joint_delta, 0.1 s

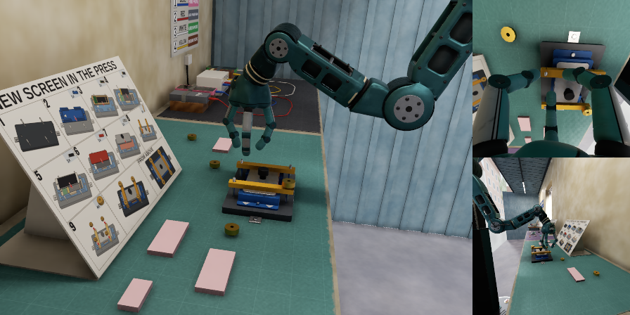R joints -43 15 103 -14 -82 -160, 415 275 92, -1 0 -100, -94 -35 1, 41, tips 0 -29 152, 25 14 152, -25 14 153. Torso joints 768. Base. Camera -287 784 408, 77 -52 -37, -55 -84 5

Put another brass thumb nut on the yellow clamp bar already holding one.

R529580361470553553501t500500500i500500500m499500499 B500500500
